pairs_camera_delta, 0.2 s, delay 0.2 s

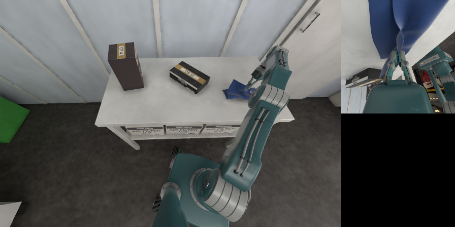R 493 -170 731, -28 68 68, 31 73 -61, 2. Base. Camera 625, 0 -48 -88

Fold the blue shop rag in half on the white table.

position x=-16 y=+0 z=+13 rotation rx=+0.4 ry=-2.3 rz=+4.5 grip=-2 | base forward=+0 left=+0 turn_left=+0.0
